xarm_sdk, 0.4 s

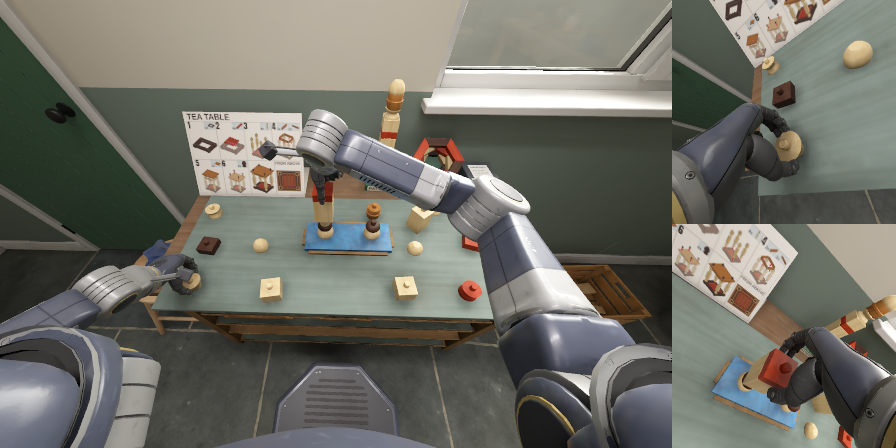R 543 50 233, -1 0 -100, 100 0 -1, 58, tips 15 10 125, 24 83 125, 6 83 125, -10 42 57, -22 41 52. L 362 418 50, 0 0 -100, -97 -26 0, 45, tips 15 -16 125, 23 -76 125, 6 -75 125, -10 -40 65, -21 -39 59. Base. Camera 109 4 635, 62 2 -78, 3 -100 0
right.set_servo_cartesian([543.2, 50.2, 233.1, -179.5, 0.0, 90.0])
right.set_gripper_position(515)
right.move_thumb(15.3, 9.7, 124.5)
right.move_index(23.9, 82.8, 125.3)
right.move_middle(6.3, 83.0, 125.2)
right.move_ring(-10.1, 42.0, 57.3)
right.move_little(-21.9, 41.2, 52.2)
left.set_servo_cartesian([361.7, 418.0, 49.9, 179.9, -0.1, -74.9])
left.set_gripper_position(398)
left.move_thumb(15.3, -15.6, 124.6)
left.move_index(23.3, -75.7, 125.4)
left.move_middle(5.9, -75.2, 125.2)
left.move_ring(-10.2, -40.0, 64.7)
left.move_little(-21.4, -39.2, 58.7)
base.move(0.0, 0.0, 0.0)

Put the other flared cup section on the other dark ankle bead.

right.set_servo_cartesian([544.3, 43.1, 254.5, -179.5, -0.4, 91.0])
right.set_gripper_position(590)
right.move_thumb(15.3, 6.3, 124.5)
right.move_index(23.9, 86.7, 125.3)
right.move_middle(6.3, 87.9, 125.2)
right.move_ring(-10.0, 40.9, 62.6)
right.move_little(-21.3, 39.6, 57.2)
left.set_servo_cartesian([361.7, 406.1, 73.8, 179.9, -0.1, -75.4])
left.set_gripper_position(250)
left.move_thumb(17.3, -43.1, 118.5)
left.move_index(22.3, -60.7, 122.4)
left.move_middle(6.0, -61.6, 121.0)
left.move_ring(-10.1, -40.0, 60.4)
left.move_little(-20.6, -39.6, 54.8)
